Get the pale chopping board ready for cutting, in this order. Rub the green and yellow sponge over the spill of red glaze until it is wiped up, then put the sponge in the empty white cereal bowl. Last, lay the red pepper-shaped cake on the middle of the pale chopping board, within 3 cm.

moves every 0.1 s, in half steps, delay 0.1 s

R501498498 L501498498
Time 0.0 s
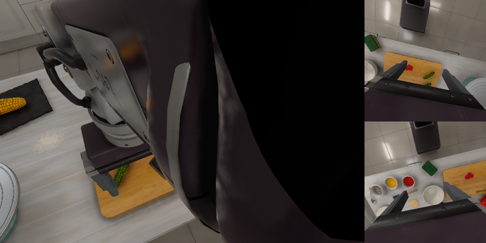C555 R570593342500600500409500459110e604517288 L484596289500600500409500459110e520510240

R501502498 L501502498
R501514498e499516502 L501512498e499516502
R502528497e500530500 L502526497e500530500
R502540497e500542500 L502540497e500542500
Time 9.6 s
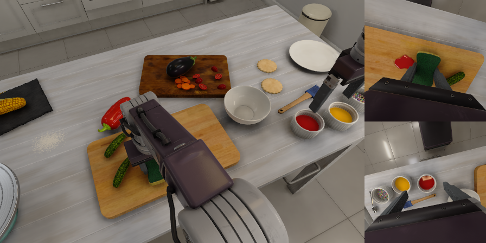C555 R599626355500600500409500459110e617551293 L478655319497600506409500459049e512570262

hold
hold
hold
hold
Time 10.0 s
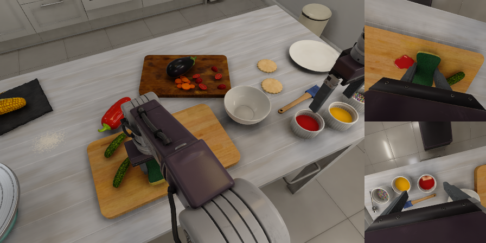C555 R599626355500600500409500459110e617551293 L478654319497600506409499459049e512569262

L503498500
hold
hold
hold
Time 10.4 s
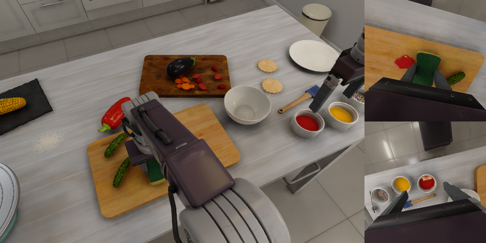C555 R599626355500600500409500459110e617551293 L478654320497600506409499459049e512569262

L506502499
L512506501
L521506506
L527504511
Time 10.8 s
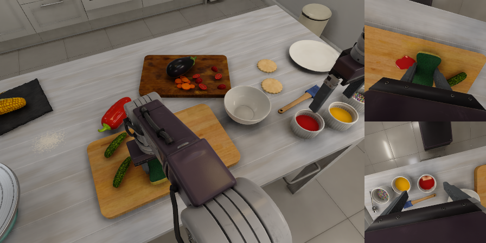C555 R599626354500600500409500459110e617551293 L479655320496600506409499459050e512569262

L532502511
L533502513
L533500513
L532500511
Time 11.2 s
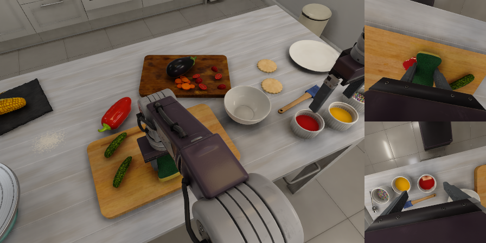C555 R599626354500600500409500459110e616551293 L485655323496600506409499459050e515569264

L530500510
L530500510
L530500510
L529500512
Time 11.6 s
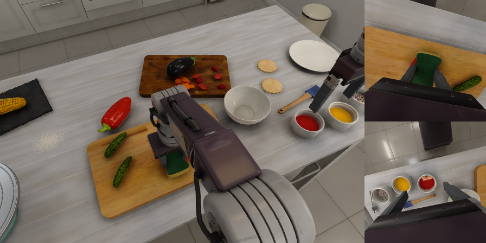C555 R599626354500600500409500459110e616551293 L491655325496600506409499459050e518569265

L527500511
L527502511
L527502511
L527500511
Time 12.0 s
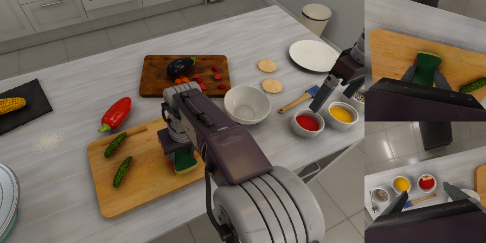C555 R599626354500600500409500459110e616551293 L497655328496600506409499459050e521569266

L527500511
L526500509
L526500509
L526500509
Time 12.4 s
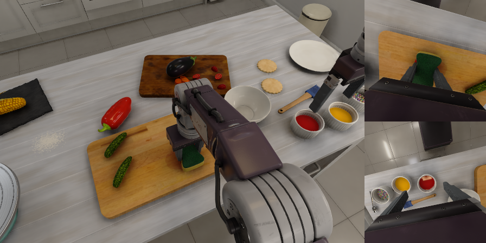C555 R599626355500600500409500459110e616551293 L502655330496600506409499459050e524569268

L526500509
L526500509501500498500
L526500509
L524500508
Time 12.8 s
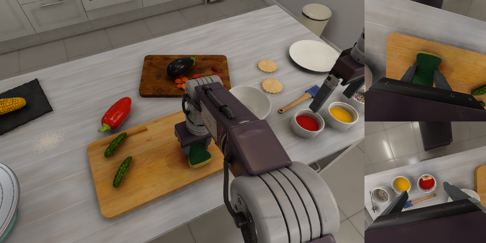C555 R599626355500600500409500459110e616551293 L507655333496600506409499459050e526570269

L524500508
L524502508
L522502507
L521498509
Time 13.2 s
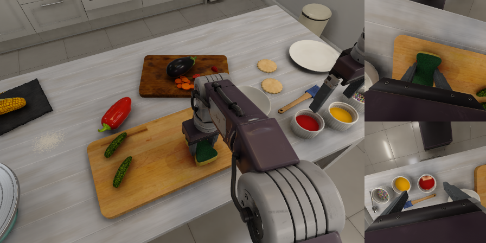C555 R599626355500600500409500459110e617551293 L511655334496600506409499459050e529571270

L516484505
L513470502
L535468514
L563478526
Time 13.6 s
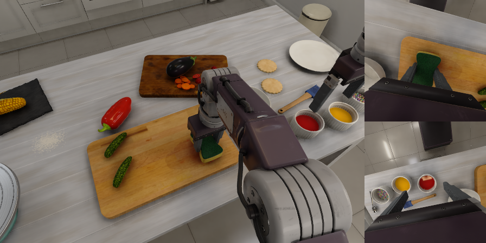C555 R599626355500600500409500459110e617551293 L515652336497600507409500459049e530571270

L571496529
L559510525
L533522513
L510526503
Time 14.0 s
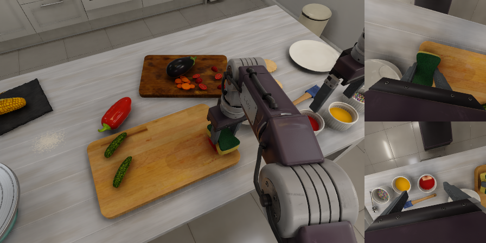C555 R600626355500600500409500459110e616551293 L528652342496600506409499459049e537576274

L500516497
hold
L500500497
hold
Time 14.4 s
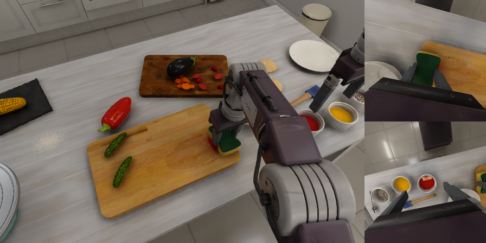C555 R599626355500600500409500459110e617551293 L528655342497600507409500459049e537578275

hold
hold
hold
L498500496
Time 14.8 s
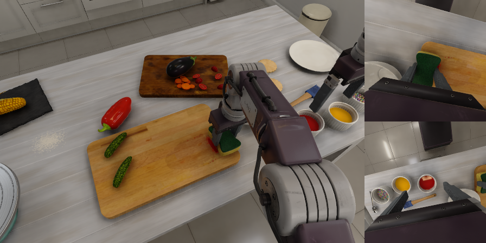C555 R599626355500600500409500459110e617551293 L528655342497600507409500459050e537578275

hold
hold
hold
L492502494
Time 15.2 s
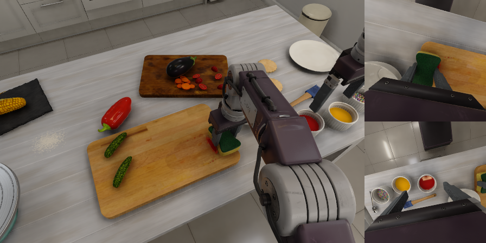C555 R599626355500600500409500459110e617551293 L528655342497600507409500459050e537578274

L484504491
L474504485
L462502481
L454502478
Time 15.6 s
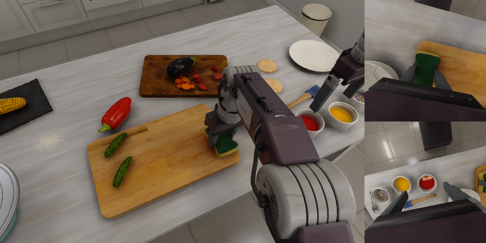C555 R600626355500600500409500459110e617551293 L525655341497600507409500459050e536576274

L454502478
L457500477
L459500478
L459500478
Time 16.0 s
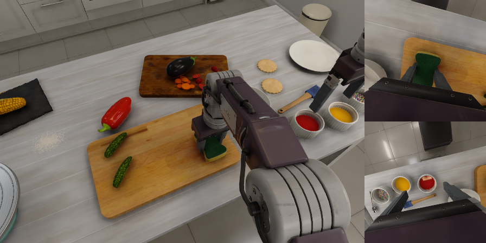C555 R599626355500600500409500459110e617551294 L516655337497600507409500459050e531573271

L460500480
L462502481
L463502482
L465500481
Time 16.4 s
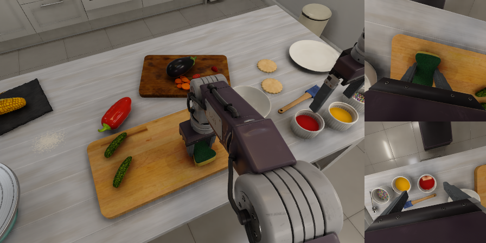C555 R599626355500600500409500459110e617551294 L508655333497600507409500459050e527571269

L465500481
L466500482
L469498484
L480484490
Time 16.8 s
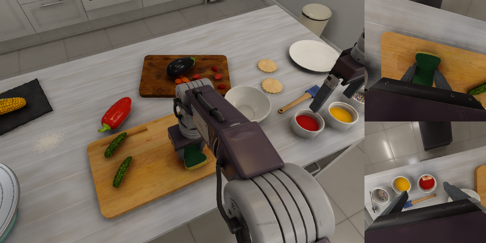C555 R599626355500600500409500459110e617551294 L502655330497600507409500459050e524569268

L494470498500502500500
L515456514504506501500
L535450529509510502500
L555456547514516505500
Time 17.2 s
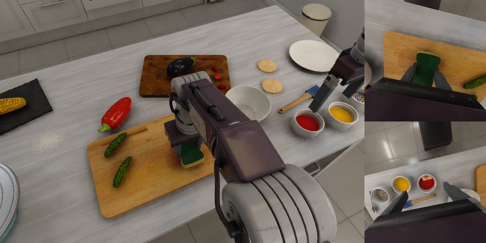C555 R599626355500600500409500459110e617551293 L502649331497600509408501461049e524568266

L569468558518520506500
L574474564519522505500
L573474566520522503500
L572476565520522503500
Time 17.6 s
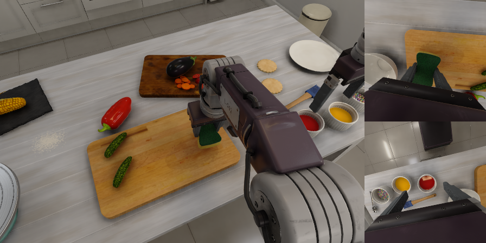C555 R599626355500600500409500459110e617551293 L516642344496598521403501475049e531566267

L568476559519522505500
L553480546515516504500
L535486529512510501500
L518492516
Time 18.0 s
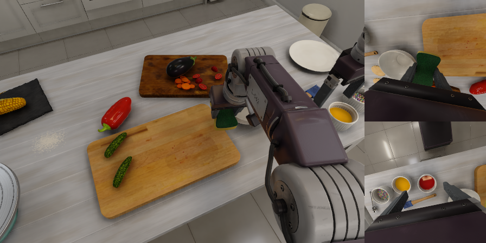C555 R599626355500600500409500459110e616551293 L528638355496595532401500488049e537567270

L506496505503504500500
hold
L500498497
hold
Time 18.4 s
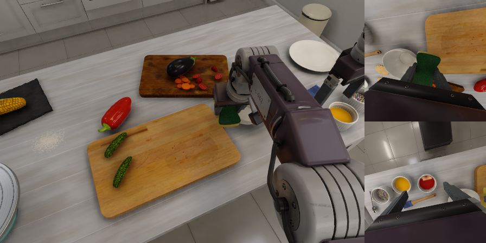C555 R599626355500600500409500459110e617551293 L530638357497594534400500490049e538568270

hold
L484500488498496499500
L465506476496492499500
L440510460491488498500
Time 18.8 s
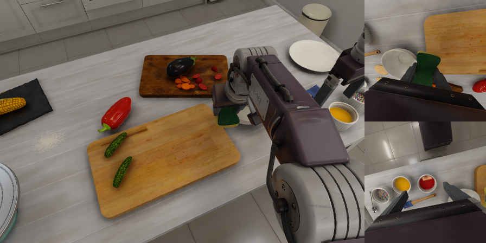C555 R600626355500600500409500459110e617551293 L528638356497594533401501489049e538568270

L422514448488486496500
L411516442485484496500
L409518438485484496500
L410518439485484496500
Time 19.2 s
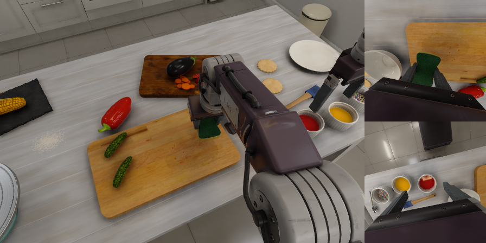C555 R599626355500600500409500459110e617551293 L512642346496597525402502478049e531566267

L410518439484482498500
L410518439484482498500
L411520442484484498500
L418526445487486498500
